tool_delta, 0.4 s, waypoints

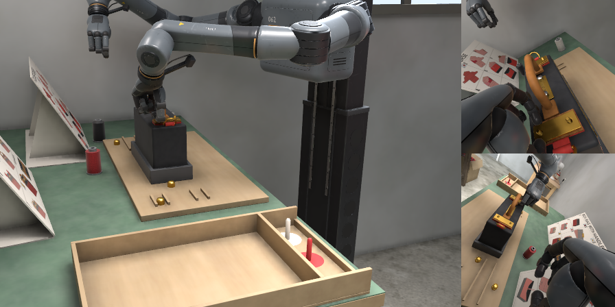R -401 234 1636, 0 100 0, 12 0 -99, 9, tips 17 29 107, 25 64 109, 6 44 75, -13 40 67. L -190 345 1278, 12 99 2, 52 -4 -85, 10, tips 17 -27 108, 25 -63 110, 6 -45 64, -14 -42 57. Base. Camera 519, 0 32 95, 100 -1 0

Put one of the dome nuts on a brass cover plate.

R500500500500500500501t500500501i500500500m500500500r500500500 L500500500500500500506t500502499i500494500m500501505r500501505 B500500500
